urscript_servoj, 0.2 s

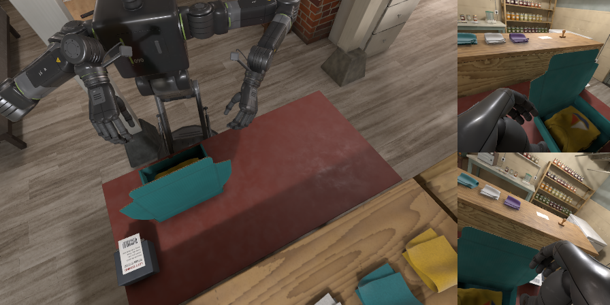R joints 95 28 -65 117 59 -99 81, 450 -32 403, 17 17 -97, 98 1 18, 42, tips 15 18 124, 21 76 125, 4 76 125, -12 76 122, -28 78 109. L joints 96 97 -96 132 89 -36 55, 369 259 277, 6 -67 -74, -100 -9 0, 42, tips 15 -18 124, 21 -75 126, 4 -76 126, -12 -76 121, -28 -78 110. Torso joints 338. Base. Camera 864 208 932, -48 4 -88, 16 99 -5
servoj([1.6607, 0.4864, -1.1271, 2.0378, 1.0218, -1.7303, 1.4187]) # right
rq_move(142) # right
set_thumb([0.015, 0.018, 0.124]) # right
set_index([0.021, 0.076, 0.125]) # right
set_middle([0.004, 0.076, 0.125]) # right
set_ring([-0.012, 0.076, 0.122]) # right
set_little([-0.028, 0.078, 0.109]) # right
servoj([1.6712, 1.6867, -1.6774, 2.3117, 1.5593, -0.6293, 0.9686]) # left
rq_move(142) # left
set_thumb([0.015, -0.018, 0.124]) # left
set_index([0.021, -0.075, 0.126]) # left
set_middle([0.004, -0.076, 0.126]) # left
set_ring([-0.012, -0.076, 0.121]) # left
set_little([-0.028, -0.078, 0.110]) # left
set_torso([0.338])
set_base([0.000, 0.000, 0.0000])

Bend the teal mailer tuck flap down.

servoj([1.6611, 0.4848, -1.1281, 2.0364, 1.0209, -1.7305, 1.4190]) # right
set_little([-0.027, 0.078, 0.109]) # right
servoj([1.6708, 1.6869, -1.6779, 2.3100, 1.5624, -0.6288, 0.9648]) # left
set_base([0.022, -0.039, 0.1026])
